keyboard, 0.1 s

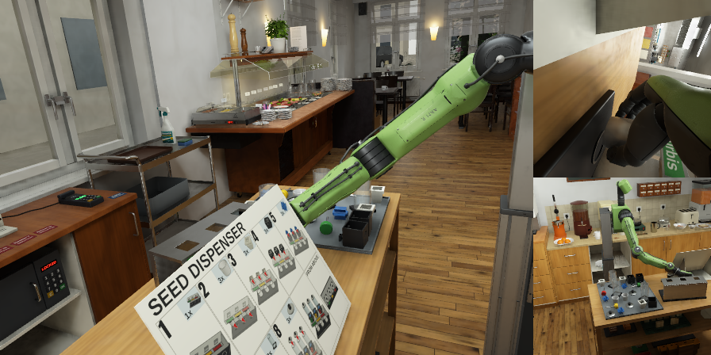R -168 472 734, -85 48 22, -24 0 -97, 39, tips 15 18 124, 24 72 125, 6 73 125, -10 43 56. Base. Camera 519, -2 30 95, 100 8 0

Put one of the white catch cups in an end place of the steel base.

> a3 f1 w1 e1 x15
